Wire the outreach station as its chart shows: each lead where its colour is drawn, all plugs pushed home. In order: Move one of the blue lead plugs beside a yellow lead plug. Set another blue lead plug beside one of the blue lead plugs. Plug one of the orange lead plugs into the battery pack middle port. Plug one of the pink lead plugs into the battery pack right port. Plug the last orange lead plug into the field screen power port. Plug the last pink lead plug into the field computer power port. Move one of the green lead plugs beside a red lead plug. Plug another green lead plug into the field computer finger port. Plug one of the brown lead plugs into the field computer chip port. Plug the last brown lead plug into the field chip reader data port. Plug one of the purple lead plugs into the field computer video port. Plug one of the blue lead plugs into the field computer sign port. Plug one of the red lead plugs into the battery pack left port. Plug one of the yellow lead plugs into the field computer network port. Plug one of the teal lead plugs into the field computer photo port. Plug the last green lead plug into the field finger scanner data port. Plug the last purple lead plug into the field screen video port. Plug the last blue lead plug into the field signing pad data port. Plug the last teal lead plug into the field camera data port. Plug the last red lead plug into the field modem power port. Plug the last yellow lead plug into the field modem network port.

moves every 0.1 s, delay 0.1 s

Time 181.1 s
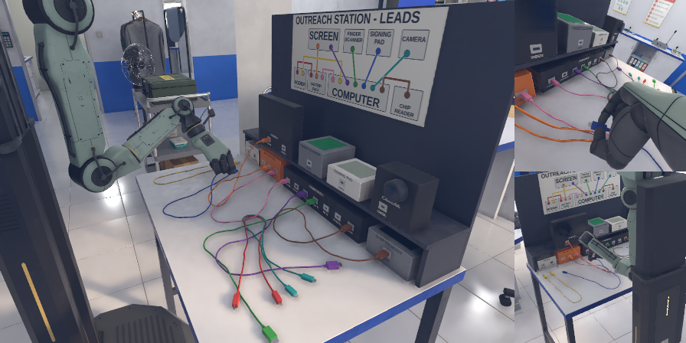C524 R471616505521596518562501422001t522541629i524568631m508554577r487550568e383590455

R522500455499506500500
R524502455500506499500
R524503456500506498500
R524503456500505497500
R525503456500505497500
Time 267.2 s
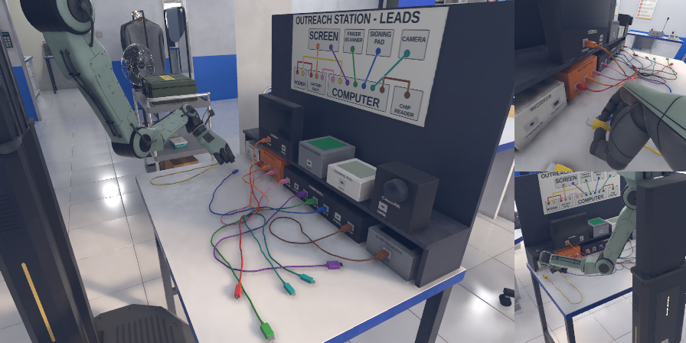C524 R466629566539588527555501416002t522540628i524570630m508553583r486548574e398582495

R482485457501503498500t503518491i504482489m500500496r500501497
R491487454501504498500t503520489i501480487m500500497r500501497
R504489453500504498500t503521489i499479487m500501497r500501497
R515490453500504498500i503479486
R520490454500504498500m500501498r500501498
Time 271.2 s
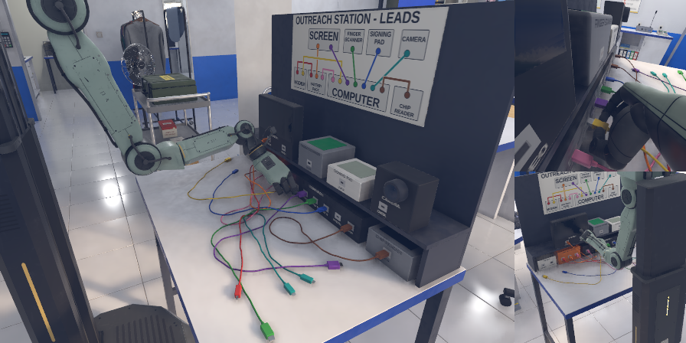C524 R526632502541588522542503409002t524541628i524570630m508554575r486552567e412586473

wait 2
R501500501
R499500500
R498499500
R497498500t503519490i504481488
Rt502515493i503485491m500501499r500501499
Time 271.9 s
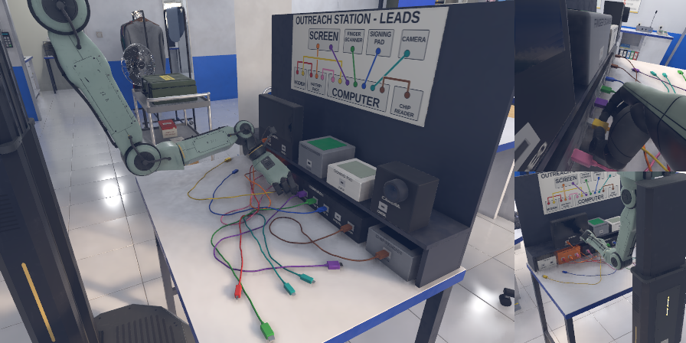C524 R526632502541588522542503409002t524541628i524570630m508554575r486552567e411586473

R499500500t501511496i502488494m500501498
Rt501508497i502491495m500501499
hold
Rm500500501r500500501
R500500500499497501500
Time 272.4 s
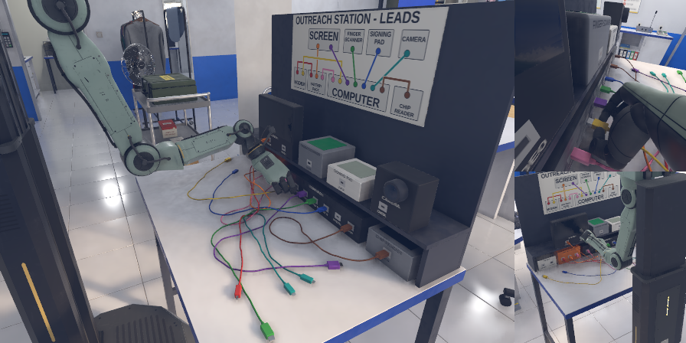C524 R525632502541588522542503409003t524540628i525570630m508555574r486553566e411586473

R500500500499494501500
R500500500500495501500
R501500501
R502500502
R503500502
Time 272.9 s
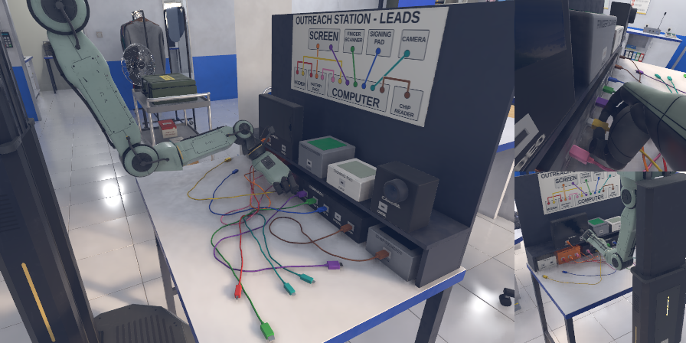C524 R525632502538589524547503412003t524540628i525570630m508555575r486553567e410586472

R504499502t502510495i502489494m500499501r500499500
Rt502512495i502487493
Rt503515493i503485491
R503500502t503517492i503483490
Rt503519490i503481488
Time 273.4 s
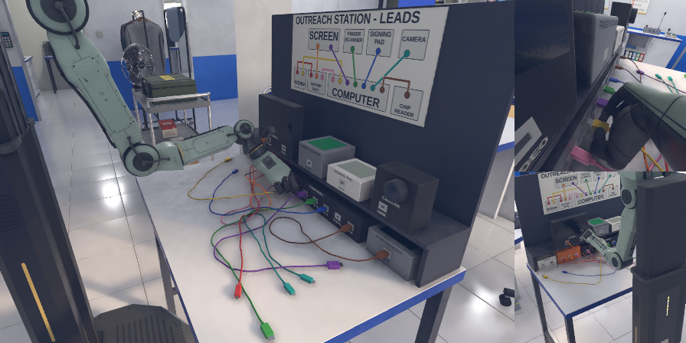C524 R526632503538589524547503412002t523540628i525570630m508554576r486552567e411586472

Rt504520489i501478485
hold
R500500501t506521489i504478486
R499500499500501500500i505479486
R498500499500504500500
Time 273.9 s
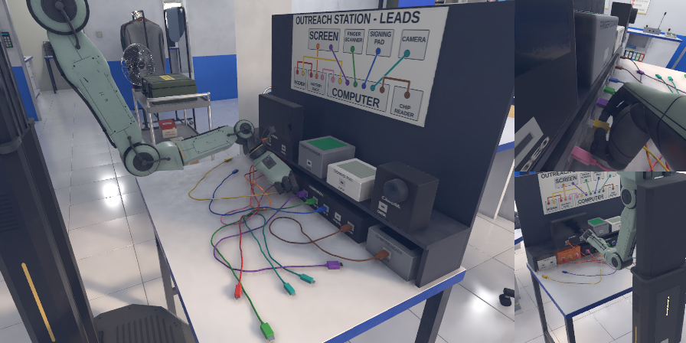C524 R526632503539589524547503412002t522540628i524570630m508554576r486552567e411586472

R498500499500507499500t504520490i505481488
R498501499500508499500t502516492i503484490m500501499r500501499
R498501499500508500500t502512495i503488493m500501498
R500500500500505500500t501509496i501490494
Ri497490494m501500500
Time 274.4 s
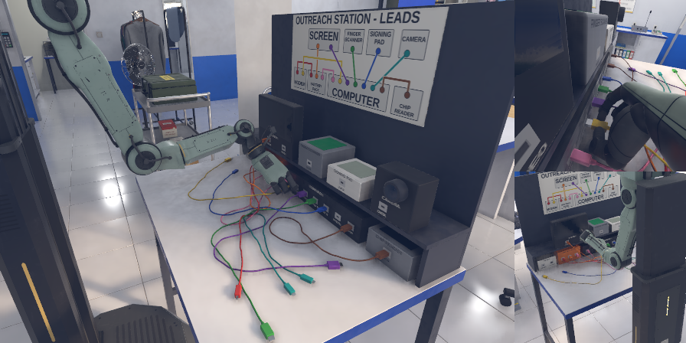C524 R525632502542589519537503407002t524541628i529569631m508555575r486552566e412585474

Rr500499501
Rt503512495i502488493
Rt502509496i502490495
hold
Rm499500501
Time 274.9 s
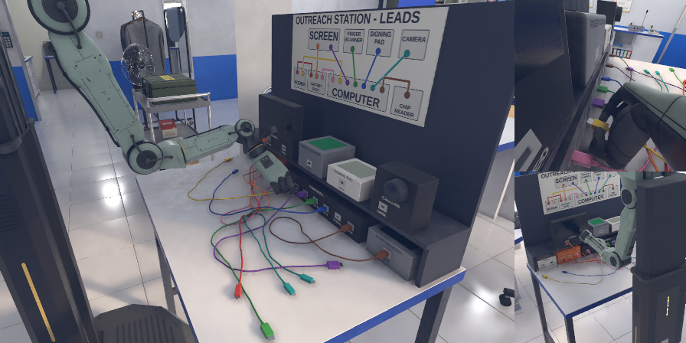C524 R525632502542589519535503407003t524540628i524570630m509555575r486552567e412585474

hold
R500501500500498500500
R501501500500495500500
R501500500500492500500
R501499500500491500500
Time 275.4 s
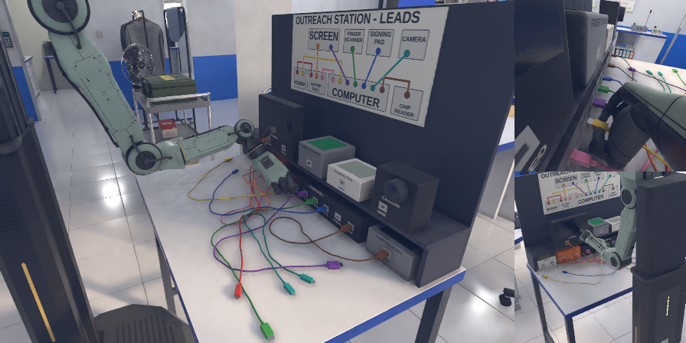C524 R525632502541589521539503408003t524540628i524570630m508555576r486552567e412586473

R500500499499493500500
hold
hold
hold
R501499500
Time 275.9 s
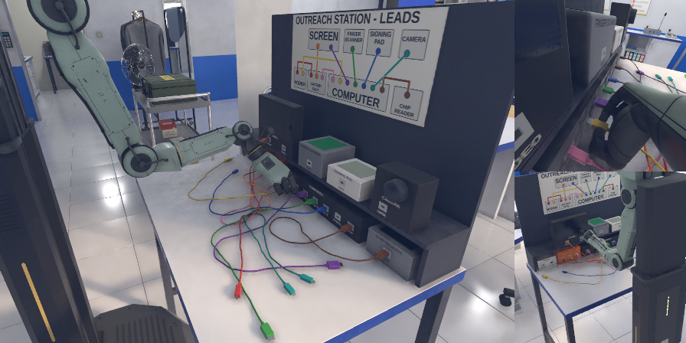C524 R525632502539589524548502412003t524540628i524570630m508555576r486552567e410586471

R502499501
R503500501
R503500501
R503500501
R503500501t501512494i502489493
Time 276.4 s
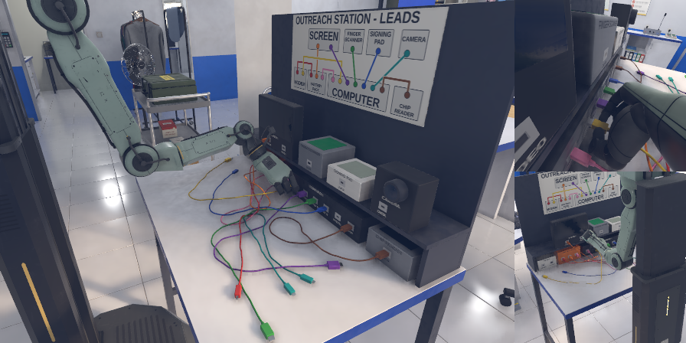C524 R526632502539589524548502412003t524540628i524570630m508555576r486552567e410586472

Rt501515493i503486492
R502500501t501517492i503484491
Rt502519490i504482489
Rt502520489i501480486
Rt503520489i500478485
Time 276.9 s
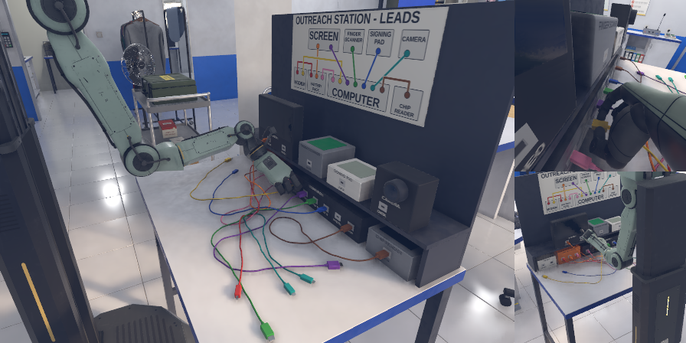C524 R527632502540589524547502412002t523541628i526570631m508555576r486552567e411586472

Ri504478485
hold
hold
hold
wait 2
R502500502
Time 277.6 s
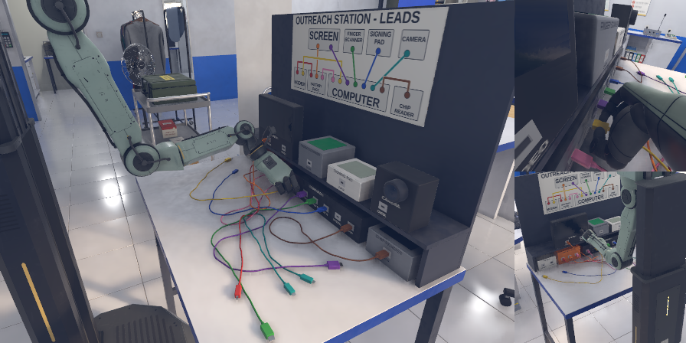C524 R527632502539589524548502412002t523541628i524570630m508555576r486552567e411586472

R503499503i505479487
R504499503
R506499504
R506499505
R507499505
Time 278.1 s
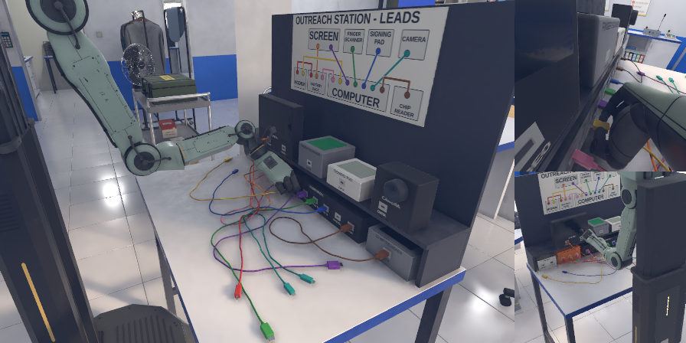C524 R527632502539589523547502412002t522541628i524570630m508555576r486552567e412586472

R508499506
R508499506
R508499506
R509500506t504520489
R509501506
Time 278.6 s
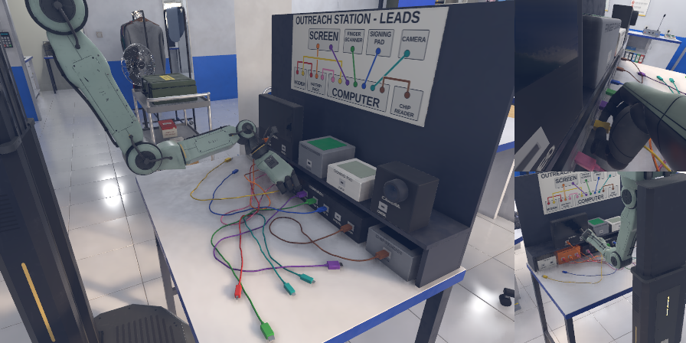C524 R528631503540589523547502412002t521541627i524570630m508555576r486552567e413585473

hold
R508501507
hold
R506501505
R503501504
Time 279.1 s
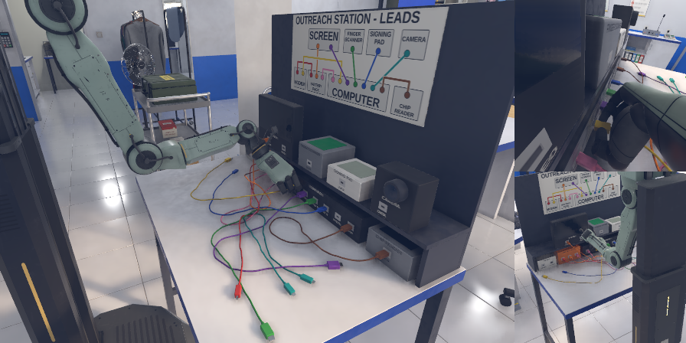C524 R528631503540589523547502412002t520541627i524570630m508555576r486552567e413585473

R503501503
R503501503501499501500
hold
hold
hold
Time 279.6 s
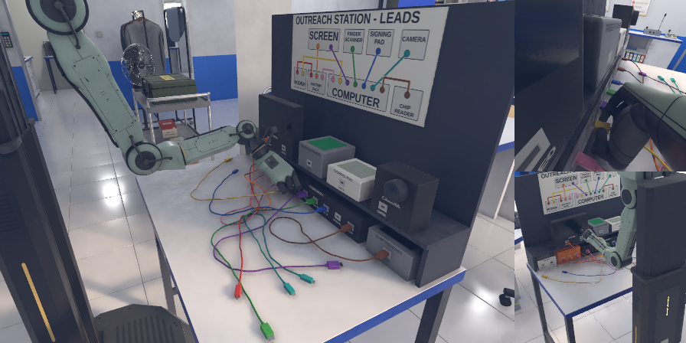C524 R528631503540589524548502412002t520541627i524570631m508555576r486552567e413585473

hold
R503501504501500500500
R502502505
R502502505501501499500
R503502506502501499500
R504502506
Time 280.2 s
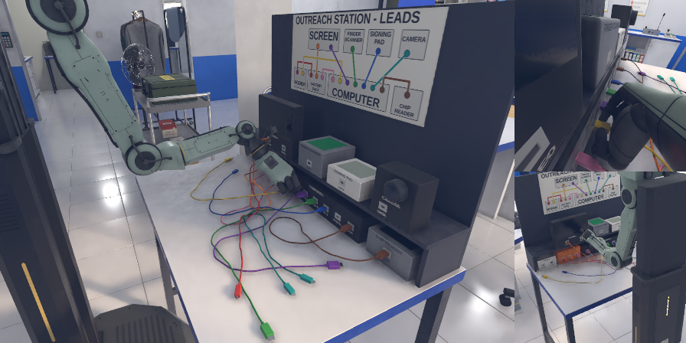C524 R528631503542588524546502411002t520541627i524570631m508555576r486552567e412585473

R505502506
R506502506
R506501507
R506501506
R506501506
